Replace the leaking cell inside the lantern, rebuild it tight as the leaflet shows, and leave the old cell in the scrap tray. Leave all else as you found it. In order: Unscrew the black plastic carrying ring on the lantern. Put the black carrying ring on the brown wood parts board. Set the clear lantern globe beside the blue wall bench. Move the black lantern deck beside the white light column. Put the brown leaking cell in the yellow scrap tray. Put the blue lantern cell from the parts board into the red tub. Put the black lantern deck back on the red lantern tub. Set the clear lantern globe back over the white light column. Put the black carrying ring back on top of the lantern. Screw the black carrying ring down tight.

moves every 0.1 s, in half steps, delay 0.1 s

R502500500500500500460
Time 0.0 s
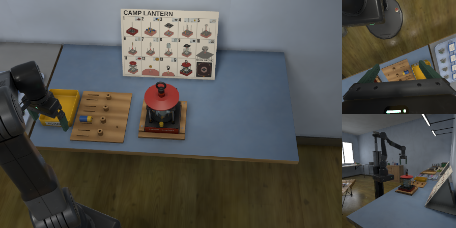C554 R392761432500600500408500538110e410651357

R511496512500506500460
R526490530500516500460
R544484551500526500500
R561480569500534500460
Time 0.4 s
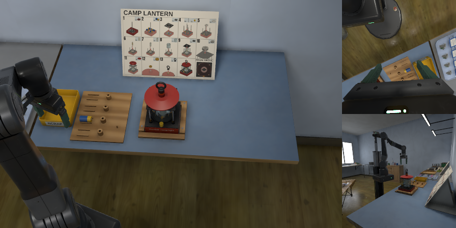C554 R396760436500600500411500546087e409651359

R571478577500538500476
R578480577500540500500
R583484574501540498500
R588488568501540498500
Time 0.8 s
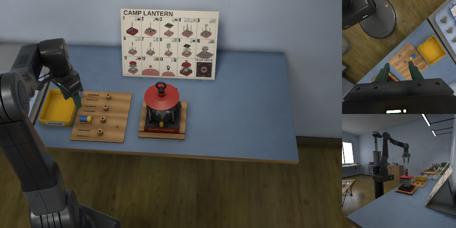C554 R411755453499600499427500569052e409652370

R591492564500540500500
R595496558500540500500
R598498553501538498500
R601498547501536498500
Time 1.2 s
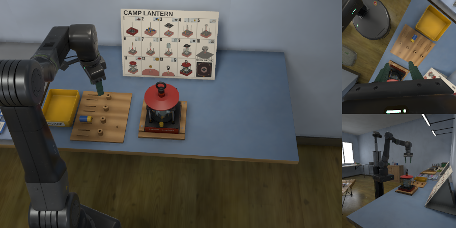C554 R428754465499600499448500585052e412655384

R603498540501536498500
R605500533500536500500
R606500529500534500500
R607500524501534498500
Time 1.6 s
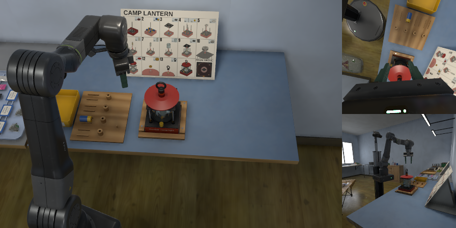C554 R451754474499600500473500596052e420660395

R606498520501532498500
R603498517500532500500
R588498515500528500500
R567500510500520498500
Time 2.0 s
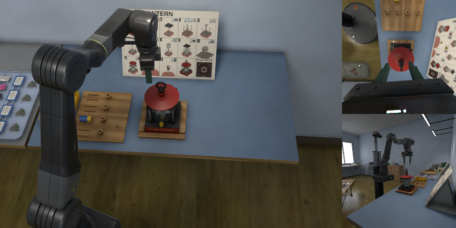C554 R476754480499600500500500600052e430665404

R538498505501512498500
hold
hold
R498498499
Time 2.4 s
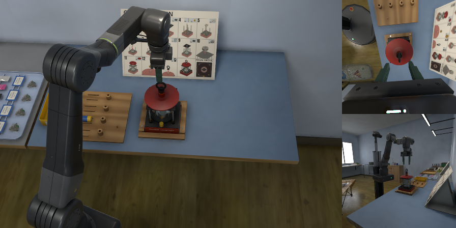C554 R483754481500600500507500600052e435668407

hold
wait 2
R497498497
hold
hold
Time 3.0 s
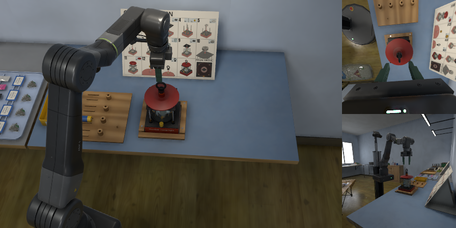C554 R483754481500600500507500600052e435668407

hold
R500518500
R498538500500502500500
R498550500
R498550500500502500500
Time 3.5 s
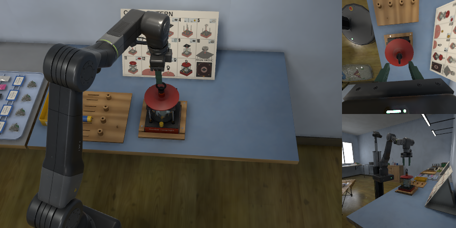C554 R483758481500600500508500600052e435669408

R500548498
R500544500
R500540498
R500532498
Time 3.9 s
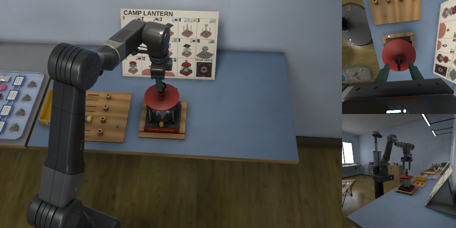C554 R483769481500600500509500600052e436672411

R500516498
hold
R500500498
R500500498500500500460
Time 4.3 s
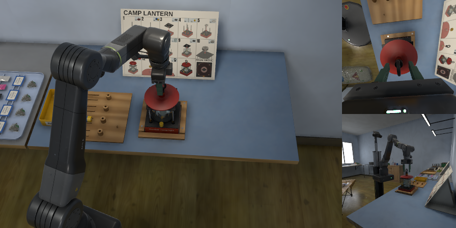C554 R483773481500600500509500600052e437673413

R498498499500500500460
R498498499500500500460
hold
R500498498500500500460
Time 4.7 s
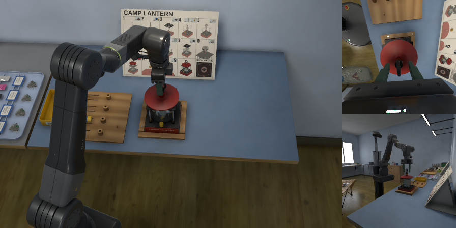C554 R483773481500600500509500600043e437673413

R500498498500500500479
hold
hold
hold
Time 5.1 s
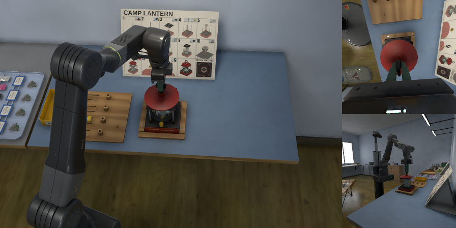C554 R483773481500600500509500600012e437673413

hold
hold
hold
R500498500500468500500
R500498500500432500500
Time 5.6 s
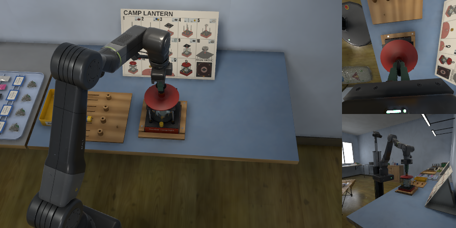C554 R483773481500600500506500600008e437673413

R500498500500408500500
R500498500500396500500
R500498500500392500500
R500498500500390500500
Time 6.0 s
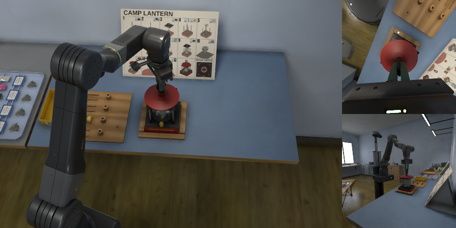C554 R483773481500600500441500581008e437673413

R498500500502390500500
R498500500502392500500
R498498500500392500500
R498498500500390500500
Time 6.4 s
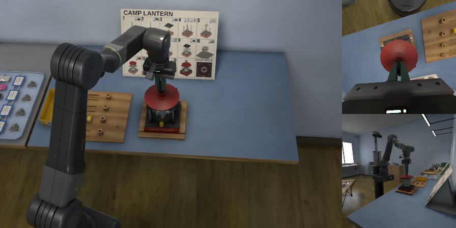C554 R483773481500600500401500515008e437673413

R498498500500390500500
R498498500500390500500
R498498500500390500500
R496498501500392500500
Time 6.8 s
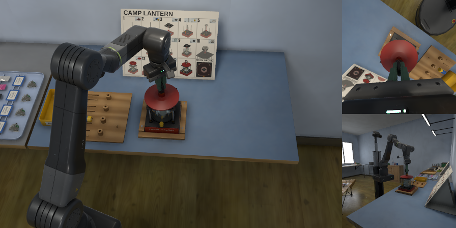C554 R483773481500600500421500438008e437673413

R496498499500392500500
R496498499500390500500
R496498499500390500500
R496498499500390500500
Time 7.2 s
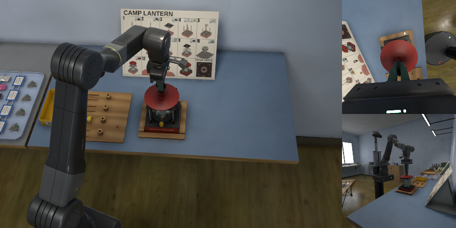C554 R483773481500600500479500402008e437673413

R496498499500390500500
R496498499500394500500
R495498497500402500500
R497498497500418500500
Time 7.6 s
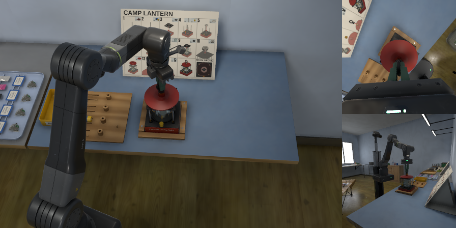C554 R483773482500600500556500417008e437673413

R497498497500450500500
hold
hold
hold
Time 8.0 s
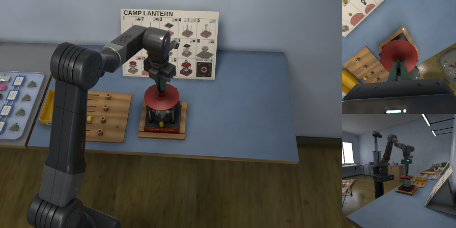C554 R483773482500600500583500444008e437673413

R497498497500500500540
R497498497500500500540
R497498497500500500540
R500498498500500500533
hold
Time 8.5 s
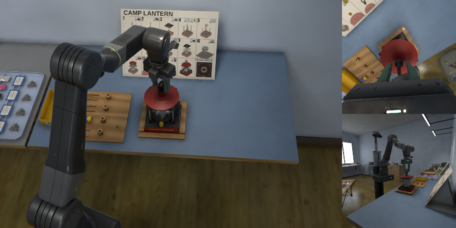C554 R483773481500600500583500444050e437673413

hold
R498500499500518500500
R498500499500550500500
R500498498500580500500
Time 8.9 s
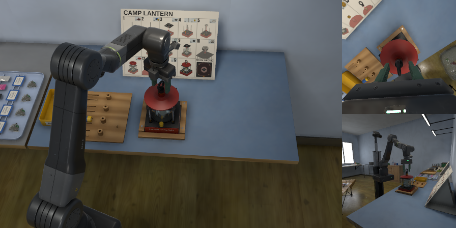C554 R483773481500600500580500440053e437673413

R500498498500598500500
R500498498500606500500
R500498498500608500500
R500498498500608500500
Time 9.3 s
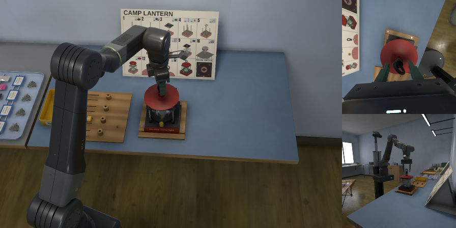C554 R483773481500600500515500401053e437673413

R498498499500610500500
R498500499500610500500
R500500498500610500500
R500498498500608500500
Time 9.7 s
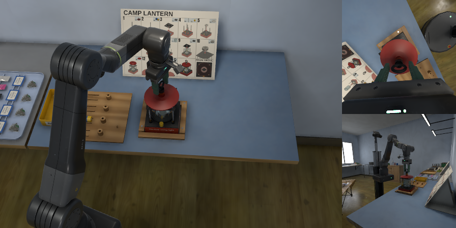C554 R483773482500600500447500415053e437673413

R500498498500608500500
R500498498500610500500
R500498498500610500500
R500498498500610500500
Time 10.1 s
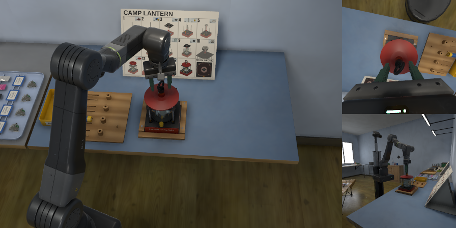C554 R483773481500600500400500491053e437673413

R498498499500608500500
R498500499500608500500
R500500498500610500500
R500498498500610500500
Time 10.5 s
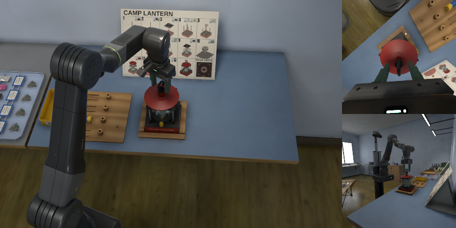C554 R483773481500600500425500566053e437673413

R500498498500608500500
R500498498500608500500
R500498498500610500500
R500498498500610500500
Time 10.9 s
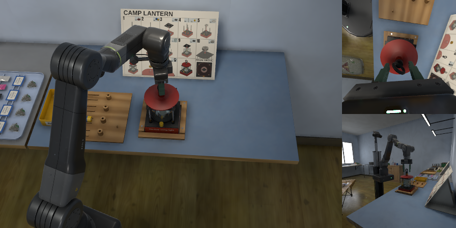C554 R483773481500600500496500600053e437673413

R498500499500610500500
R498500499502610500500
R500498498502608500500
R500498498500608500500
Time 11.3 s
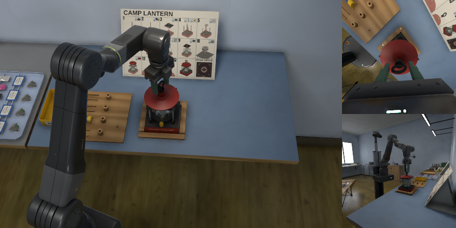C554 R483773481500600500570500571053e437673413

R500498498500610500500
R500498498500604500500
R500498498500592500500
R500498498500566500500
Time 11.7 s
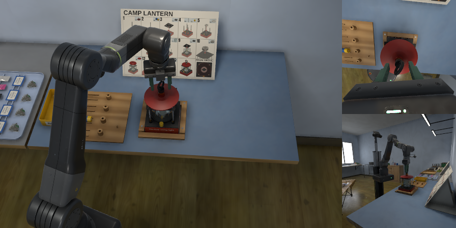C554 R483773481500600500600500501053e437673413

R498500499500532500500
hold
hold
R500498498500498500460
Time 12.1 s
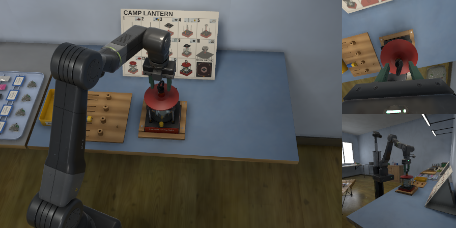C554 R483773481500600500598500479053e437673413

R500498498500498500460
R500498498500500500460
hold
hold
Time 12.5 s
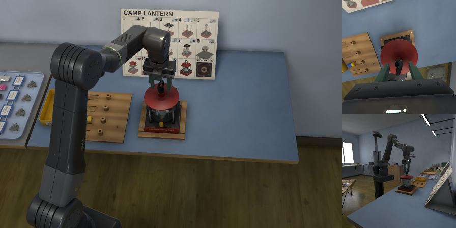C554 R483773481500600500598500480053e437673413

R500498498500500500462
hold
hold
hold
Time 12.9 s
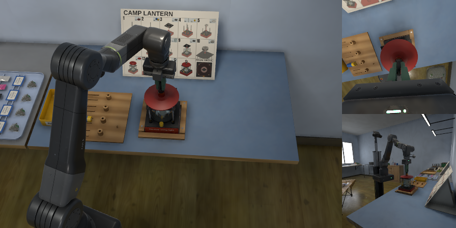C554 R483773481500600500598500480008e437673413

hold
R500498498502482500500
R500498498502450500500
R500498498500420500500
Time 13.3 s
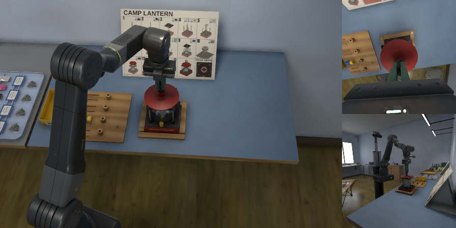C554 R483773481500600500599500490008e437673413

R500498498500402500500
R498498499500394500500
R498498499500390500500
R498498499500390500500
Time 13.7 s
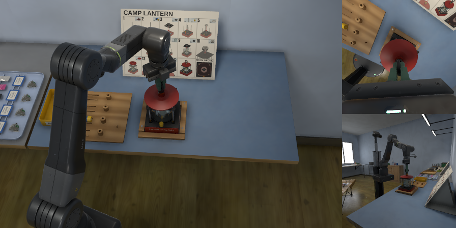C554 R483773481500600500581500559008e437673413

R500498498500390500500
R500498498500390500500
R500498498500390500500
R498498499500392500500
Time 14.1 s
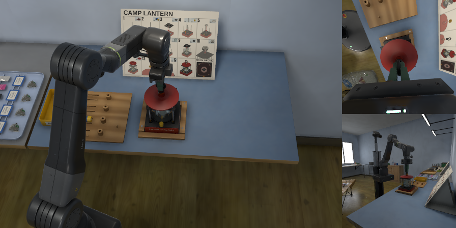C554 R483773481500600500512500599008e437673413

R498498499500392500500
R498498499500390500500
R498498499500390500500
R500498498500390500500
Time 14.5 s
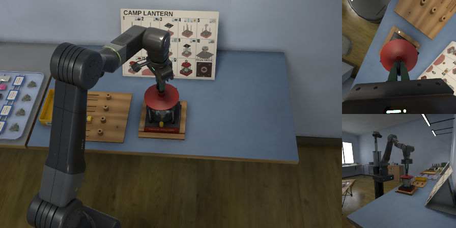C554 R483773481500600500437500577008e437673413

R500498498500390500500
R500498498500390500500
R500498498500392500500
R500498498500392500500
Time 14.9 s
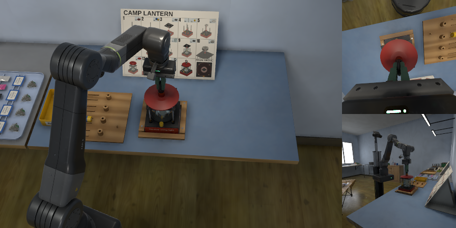C554 R483773482500600500401500517008e437673413

R500498498500390500500
R500498498500390500500
R500498498500390500500
R500498498500390500500
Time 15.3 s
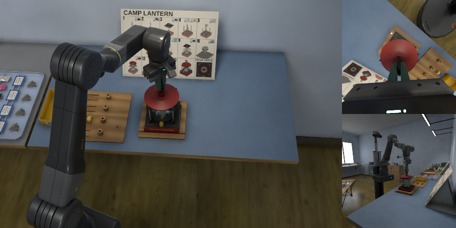C554 R483773482500600500426500432008e437673413

R500498498500390500500
R500498498500390500500
R500498498500392500500
R500498498500392500500
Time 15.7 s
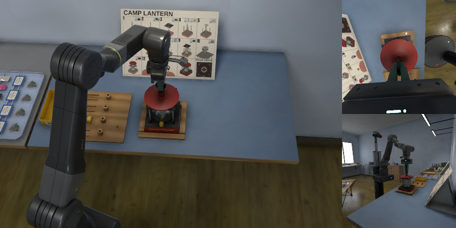C554 R483773481500600500499500400008e437673413

R500498498500390500500
R500498498500396500500
R500498498500408500500
R500498498500434500500
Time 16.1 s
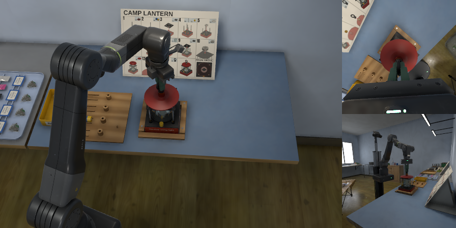C554 R483773481500600500563500422008e437673413

R500498498502468500500
hold
hold
R500498498500500500540
R500498498500500500540
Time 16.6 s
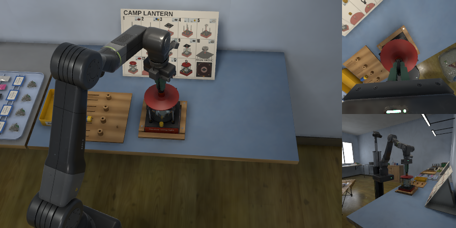C554 R483773481500600500583500445008e437673413

R500498498502500500540
R500500498500500500530
R498500499500500500500
hold
